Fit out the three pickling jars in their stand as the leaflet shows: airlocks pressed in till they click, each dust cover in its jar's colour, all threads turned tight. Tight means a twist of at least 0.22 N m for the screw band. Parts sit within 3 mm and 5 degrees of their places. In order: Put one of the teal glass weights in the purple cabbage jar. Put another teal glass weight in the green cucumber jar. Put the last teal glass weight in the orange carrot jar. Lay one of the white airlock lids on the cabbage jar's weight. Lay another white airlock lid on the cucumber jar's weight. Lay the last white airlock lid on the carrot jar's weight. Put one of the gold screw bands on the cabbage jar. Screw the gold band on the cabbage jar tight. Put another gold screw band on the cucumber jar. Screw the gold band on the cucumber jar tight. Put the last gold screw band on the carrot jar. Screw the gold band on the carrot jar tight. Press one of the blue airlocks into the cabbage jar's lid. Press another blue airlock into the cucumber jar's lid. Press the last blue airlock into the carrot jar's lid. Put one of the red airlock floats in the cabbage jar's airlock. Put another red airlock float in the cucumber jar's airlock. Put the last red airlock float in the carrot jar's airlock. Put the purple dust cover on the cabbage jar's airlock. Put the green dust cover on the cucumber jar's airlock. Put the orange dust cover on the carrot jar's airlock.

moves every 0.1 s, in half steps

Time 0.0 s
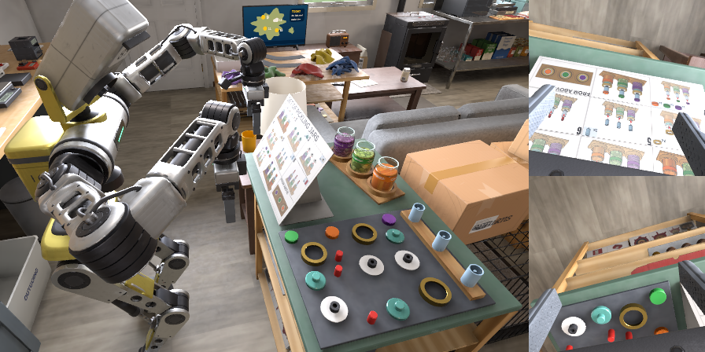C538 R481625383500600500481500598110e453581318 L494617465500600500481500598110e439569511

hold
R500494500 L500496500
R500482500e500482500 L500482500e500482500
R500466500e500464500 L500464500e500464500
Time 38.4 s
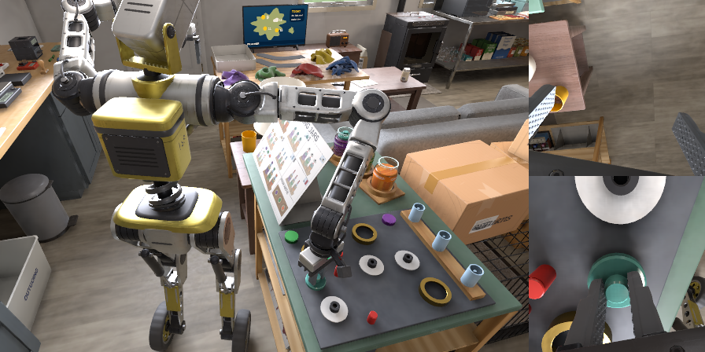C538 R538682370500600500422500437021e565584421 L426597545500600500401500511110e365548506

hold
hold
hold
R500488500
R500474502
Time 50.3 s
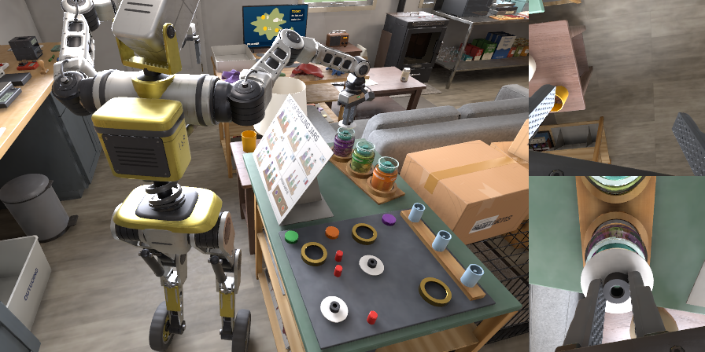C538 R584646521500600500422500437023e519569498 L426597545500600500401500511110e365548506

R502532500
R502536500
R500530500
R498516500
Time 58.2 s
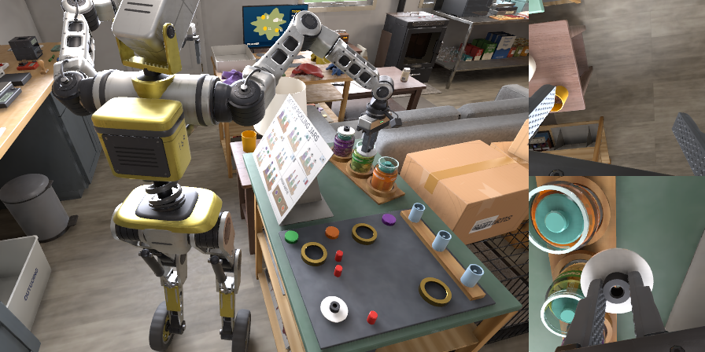C538 R591645476500600499422499437022e529555488 L426597545500600500401500511110e365548506

R528492607
R528498594
R522506567
R516510540
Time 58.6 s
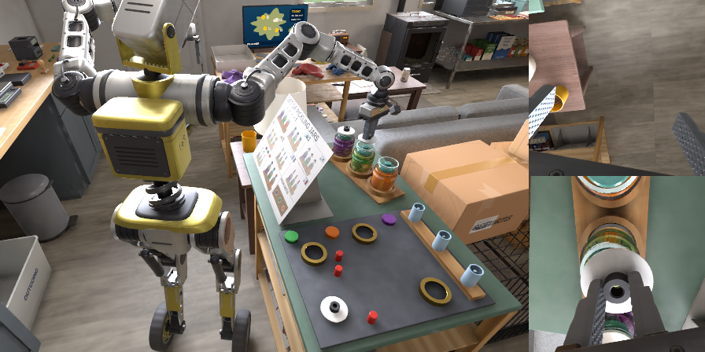C538 R596645493500600499422499437022e529563491 L426597545500600500401500511110e365548506

R508508519
hold
hold
hold
R502518500
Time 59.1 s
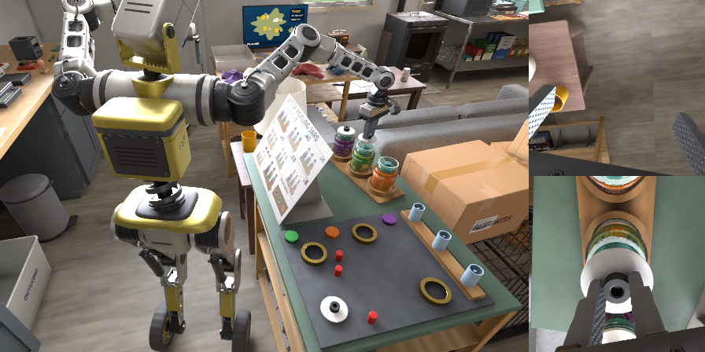C538 R597646495500600500422500437022e530564491 L426597545500600500401500511110e365548506

R502534500
R502538498
R500528500
R498516500
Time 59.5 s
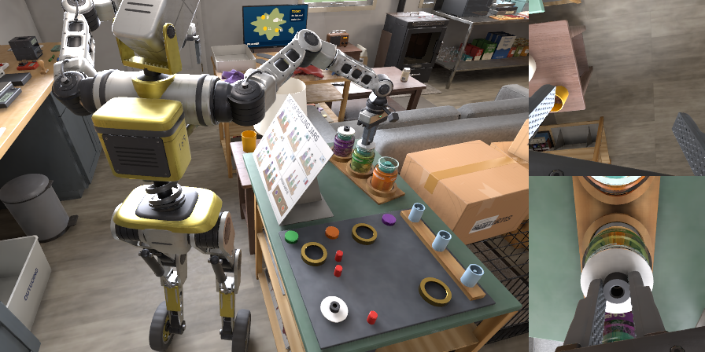C538 R597653494500600500422500437022e531568491 L426597545500600500401500511110e365548506

R500506500
hold
hold
R500500500500500500512
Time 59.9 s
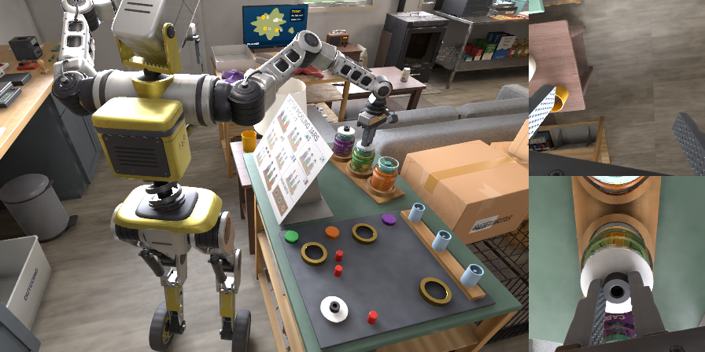C538 R597654494500600500422500437022e532569491 L426597545500600500401500511110e365548506

hold
hold
hold
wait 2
R500480500
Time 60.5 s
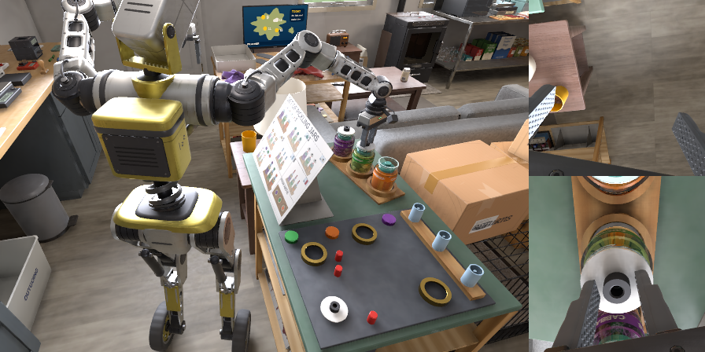C538 R597653494500600500422500437034e532569491 L426597545500600500401500511110e365548506

R500462498
R496460482e493464493
R492468459
R485478428
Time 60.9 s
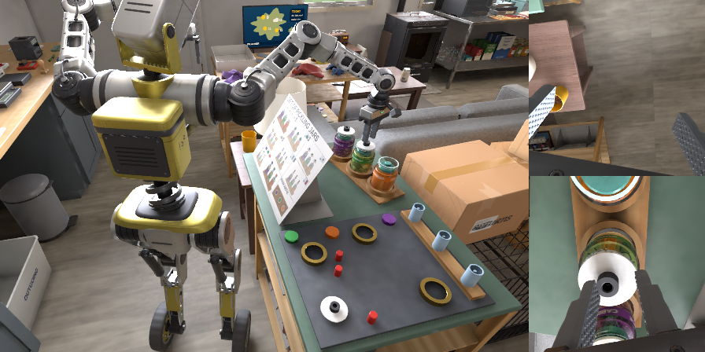C538 R596645488500600500422500437034e530562490 L426597545500600500401500511110e365548506

R477488399
R472498381
R469504378
R466510376
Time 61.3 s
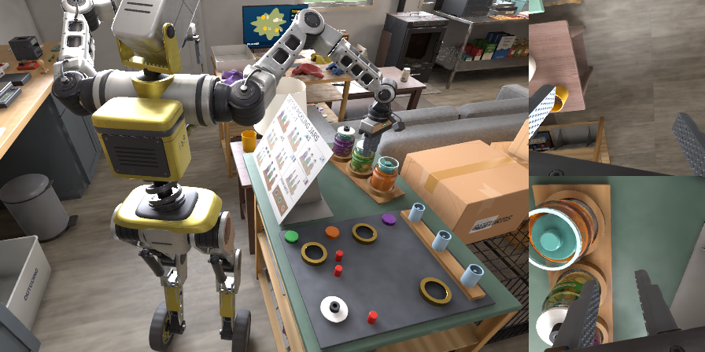C538 R589645464500600500422500437034e531553486 L426597545500600500401500511110e365548506

R465512379500500500503
R465516379e537472450
R465518379e542478444
R463520379498500500500e545486442
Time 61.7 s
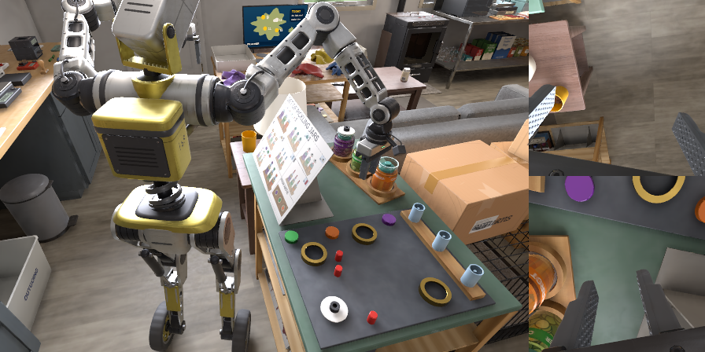C538 R582649437500600501422501437037e539548475 L426597545500600500401500511110e365548506

R461520379
R461522379
R461524379
R459526382
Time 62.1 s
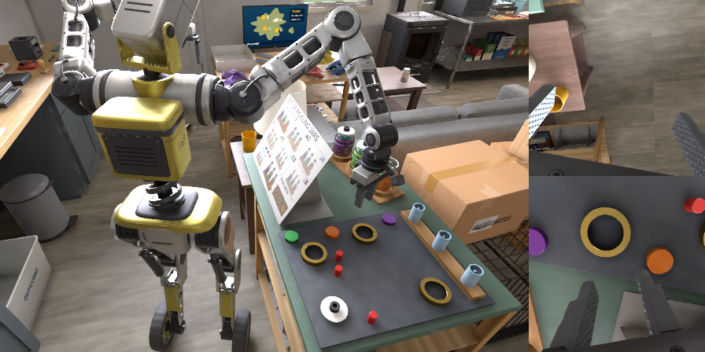C538 R573654412500600500422500438037e549547460 L426597545500600500401500511110e365548506

R459526382
R459526382
R458528384
R458530384
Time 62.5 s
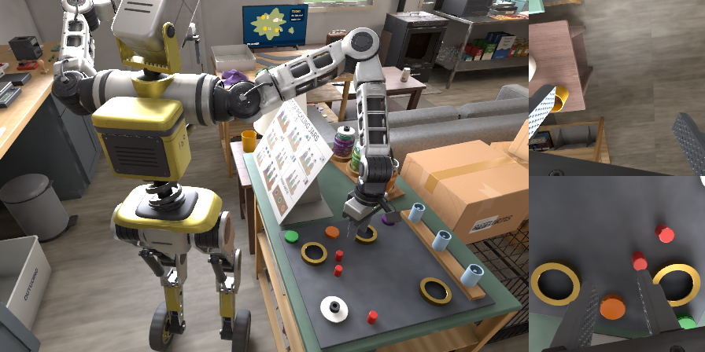C538 R563660387500600500422500438037e559556443 L426597545500600500401500511110e365548506

R458530384
R456532385
R454534387
R457534392
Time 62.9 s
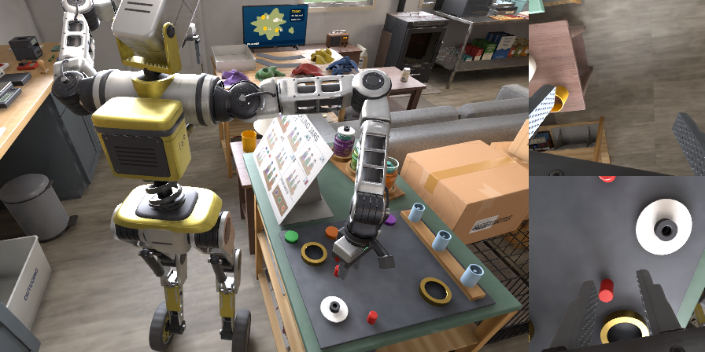C538 R554667362500600501422500437037e565574426 L426597545500600500401500511110e365548506

R461532402
R469528427
R479520455
R490510480
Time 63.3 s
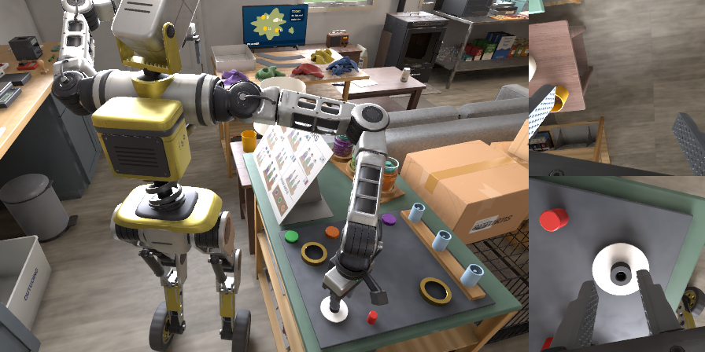C538 R548672349500600501422500437037e563590414 L426596545500600500401500511110e365548506

hold
R502500500
hold
R500504502
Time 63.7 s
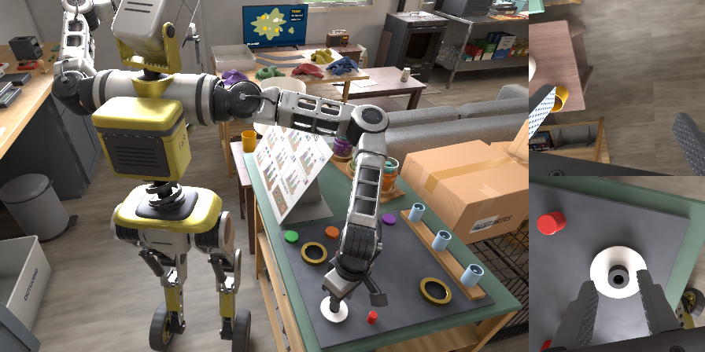C538 R548672348500600500422500437037e563591414 L426597545500600500401500511110e365548506

R497516505
R494530509
R494536509
R493534507
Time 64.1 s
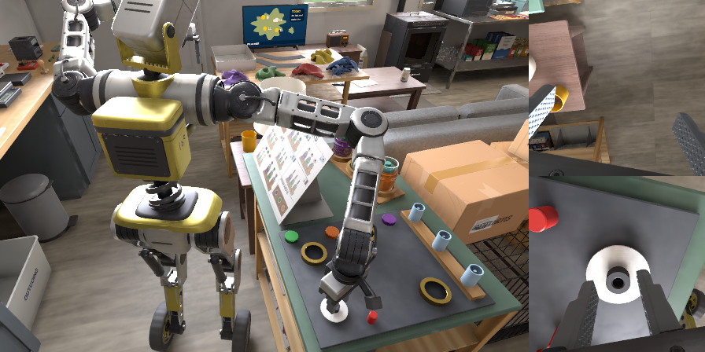C538 R547677350500600500422500437037e563592413 L426597545500600500401500511110e365548506

R497530505
R498526502
R500516502
R500506500
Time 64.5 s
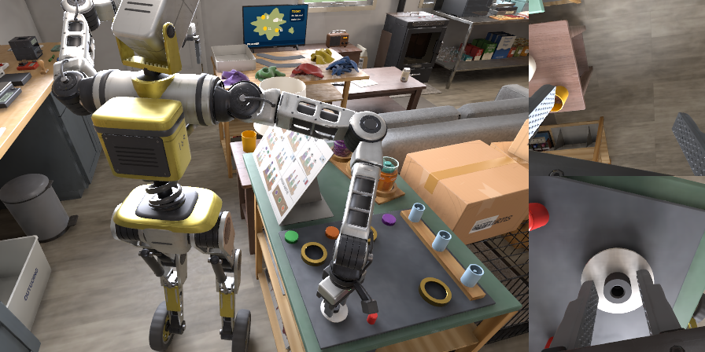C538 R547683351500600500422500437037e562594413 L426596545500600500401500511110e365548506

hold
R500500500500500500463
hold
hold
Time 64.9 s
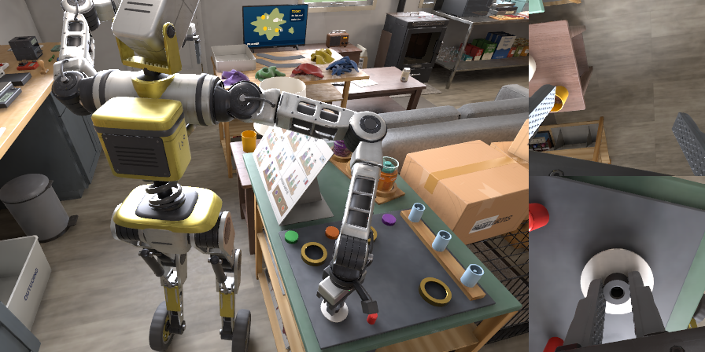C538 R547683351500600500422500437022e562594412 L426597545500600500401500511110e365548506

hold
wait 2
R500488500
R500476502
R509462513
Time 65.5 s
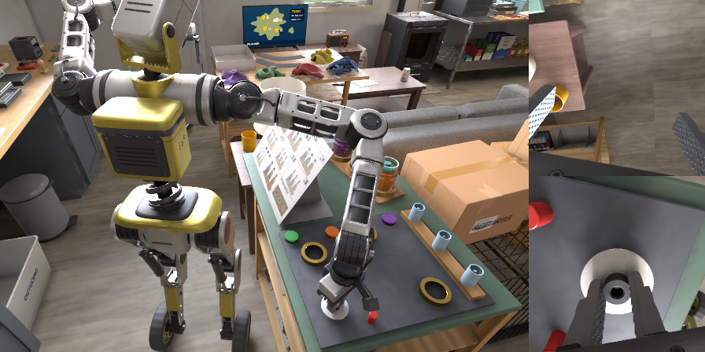C538 R547679351500600500422500437022e563593413 L426596545500600500401500511110e365548506

R519454531
R534448558
R547448580
R554450593
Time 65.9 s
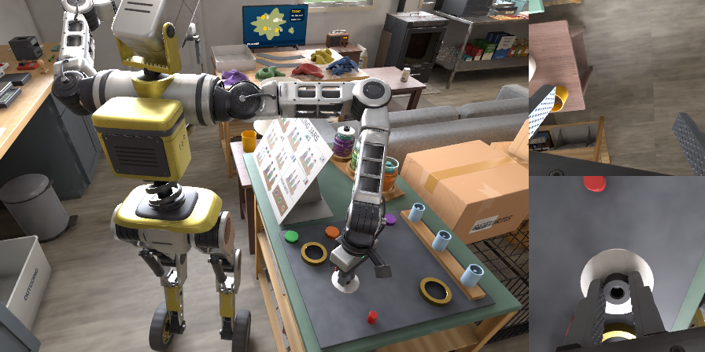C538 R555668364501600500422500437022e565578423 L426597545500600500401500511110e365548506

R555454599
R557458600
R558460602
R556464603
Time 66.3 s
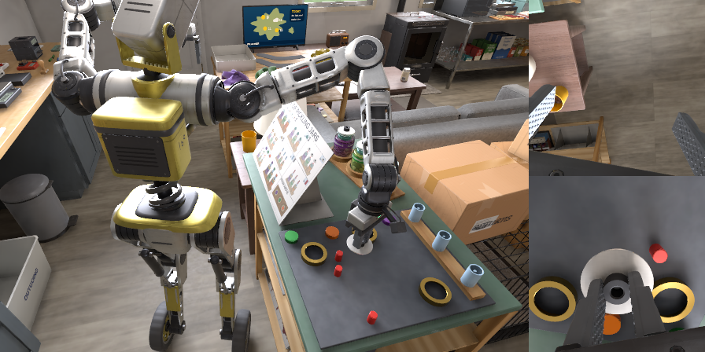C538 R566660383500600500422500437022e561559438 L426596545500600500401500511110e365548506

R556466603
R556468605
R559470606
R559474606
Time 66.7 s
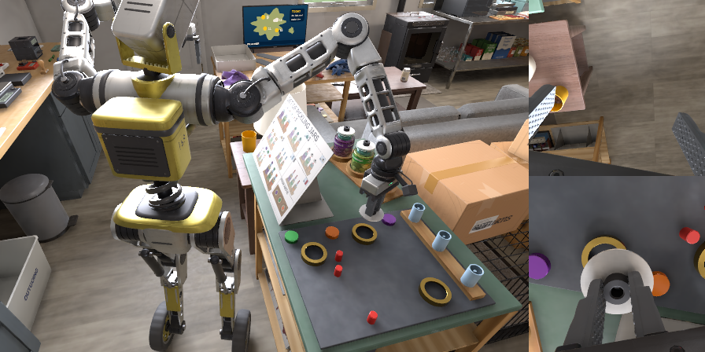C538 R580653408500600500422500437022e553550453 L426597545500600500401500511110e365548506

R557476607
R555478607
R555480607
R555482609
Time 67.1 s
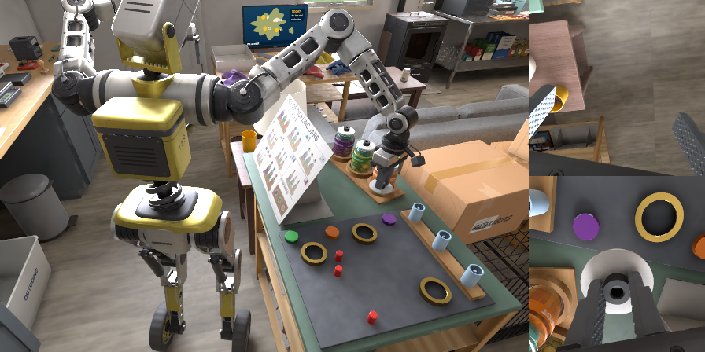C538 R592648431500600500422500437022e547550466 L426596545500600500401500511110e365548506

R555484609
R555486609
R553488610
R550492604
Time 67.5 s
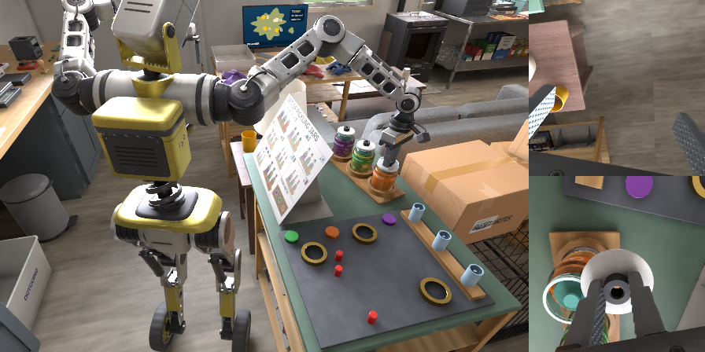C538 R603645455500600499422500437022e544555475 L426596545500600500401500511110e365548506

R546498593
R533504569
R521508543
R510506520
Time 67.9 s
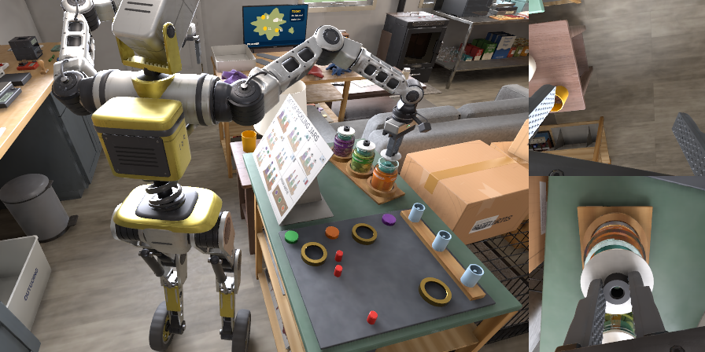C538 R610646468500600500422500437022e544562478 L426597545500600500401500511110e365548506

hold
hold
hold
R500516498
R502532498
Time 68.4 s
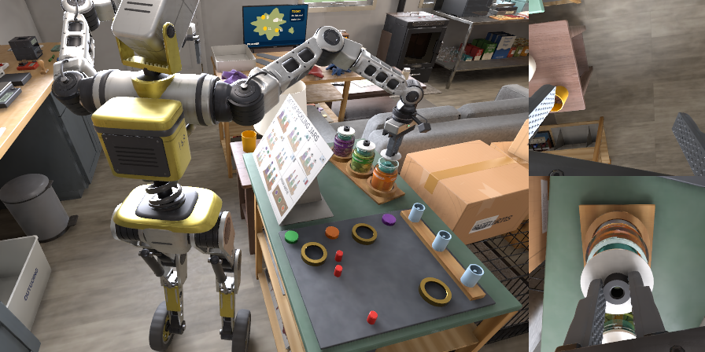C538 R610647468500600500422500437022e545563478 L426596545500600500401500511110e365548506

R502536500
R500530500
R500516500
hold
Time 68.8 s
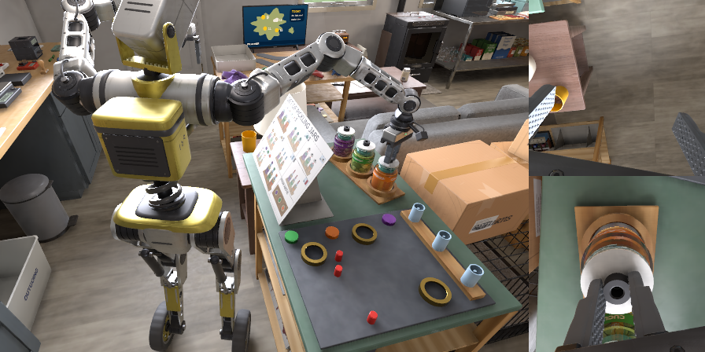C538 R610654468500600500422500437022e546567478 L426597545500600500401500511110e365548506

R500500500
hold
R500500500500500500512
hold
hold
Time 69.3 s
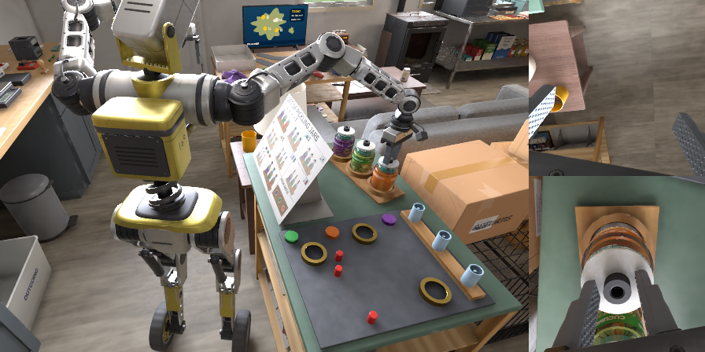C538 R610654468500600500422500437034e546567478 L426597545500600500401500511110e365548506

hold
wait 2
R500482500
R499462496
R492456483500498500500
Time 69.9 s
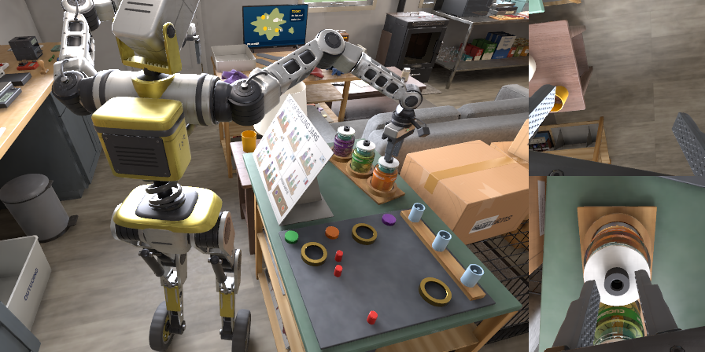C538 R610649467500600500422500437034e545565478 L426597545500600500401500511110e365548506

R485462464500496500505
R471472437500492500500
R457482411500486500513e493446477
R443494400500484500500
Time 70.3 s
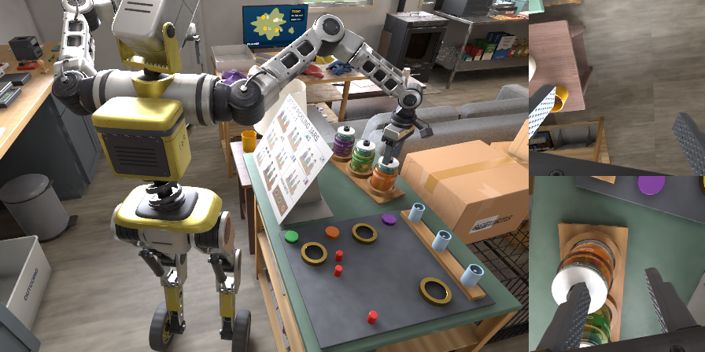C538 R603643452501600500427501432052e543555475 L426597545500600500401500511110e365548507

R434506399500482500514
R431516402498482500500
R427524405498482500513
R424528407500482502500
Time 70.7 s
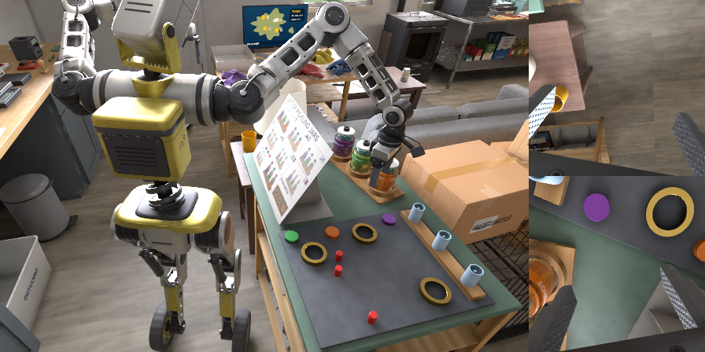C538 R587647431501600500437501423079e544546468 L426597545500600500401500511110e365548506

R420534410500482502510
R419538415498482500500
R420540418498482500500
R418544421498482500500
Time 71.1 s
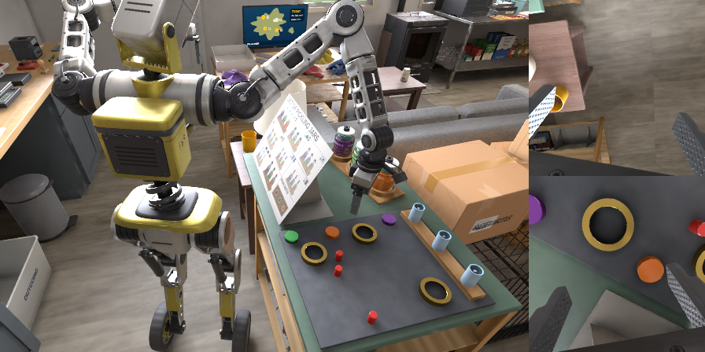C538 R570655413500600500447501415089e549542453 L426597545500600500401500511110e365548507

R415548424500482500500e535520432
R414550428500482500500e540546455
R418552431498482500500e543564461
R422552436498482500500e544578464
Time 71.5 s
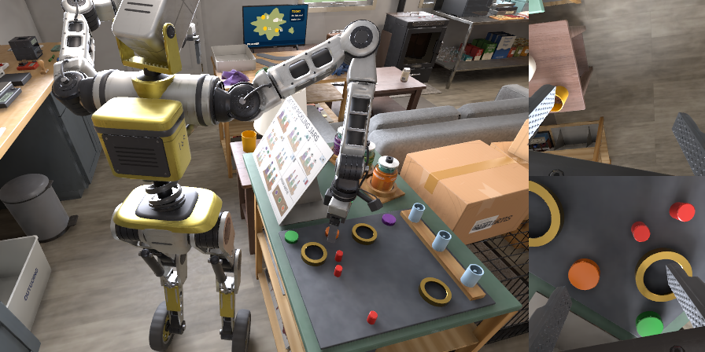C538 R551667399500600500458500409089e557551441 L426597545500600500401500511110e365548506

R429550445500484500500e537580464
R449540459
R467530478498496500500
R484514491498498500500
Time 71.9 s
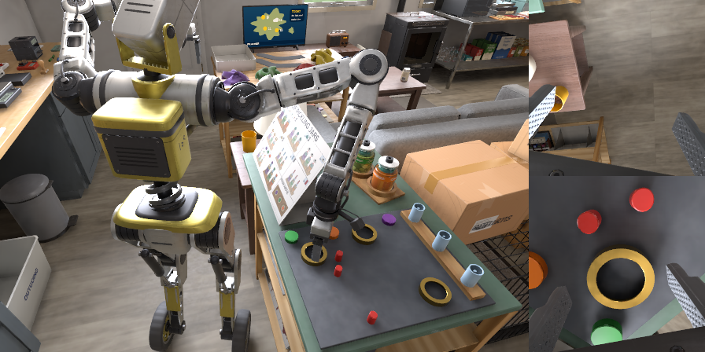C538 R541674391500600500463500407089e563565434 L426596545500600500401500511110e365548506

R495504497
hold
hold
R495516503
R489530506
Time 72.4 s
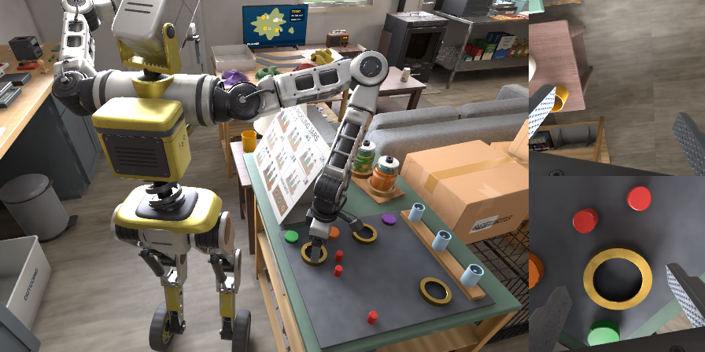C538 R541676391500600500463500407089e563566433 L426597545500600500401500511110e365548506

R489536506
R493532504
R496530503
R498528502
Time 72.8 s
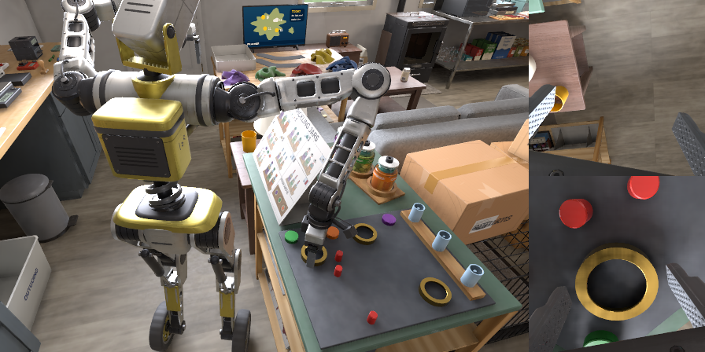C538 R539683392500600500464500407089e564571430 L426596545500600500401500511110e365548506

R500518500
R500506500
hold
R500498500500500500460
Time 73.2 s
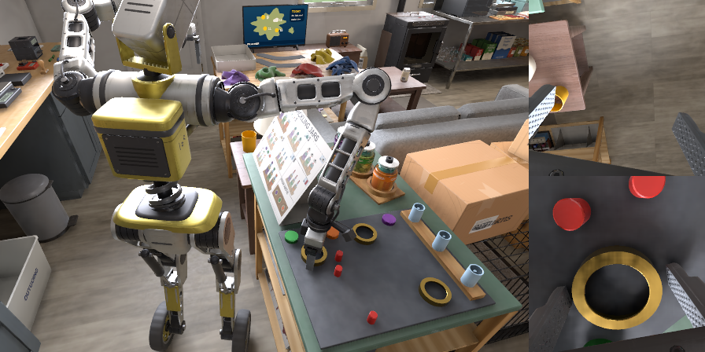C538 R539685392500600500463500407089e565573429 L426597545500600500401500511110e365548506

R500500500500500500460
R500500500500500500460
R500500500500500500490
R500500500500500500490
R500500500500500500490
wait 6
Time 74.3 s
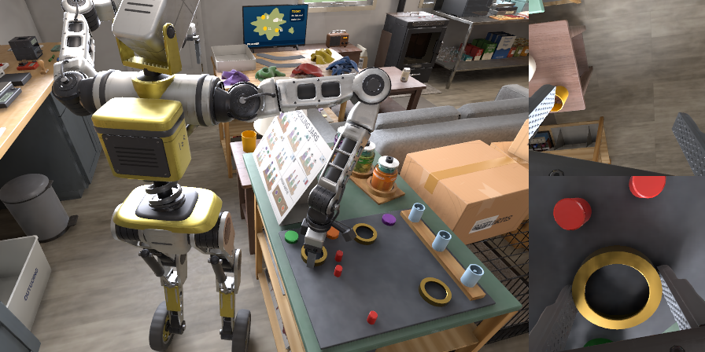C538 R539685392500600500464500407073e565573429 L426597545500600500401500511110e365548506

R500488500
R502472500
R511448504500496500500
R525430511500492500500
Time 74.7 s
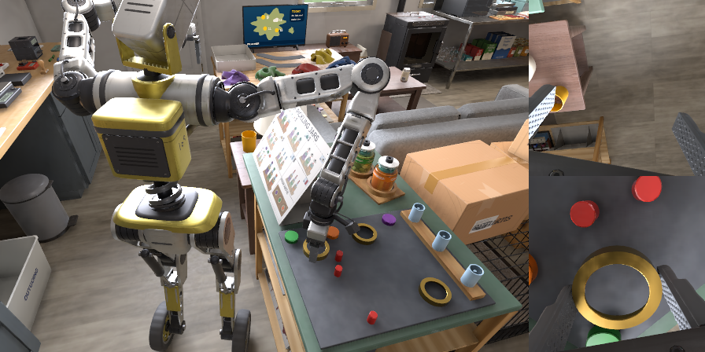C538 R540679392500600500465500406074e564568432 L426596545500600500401500511110e365548506

R550420522500486500500
R570420535500480500500
R583430546500478500500
R587442556500478500500
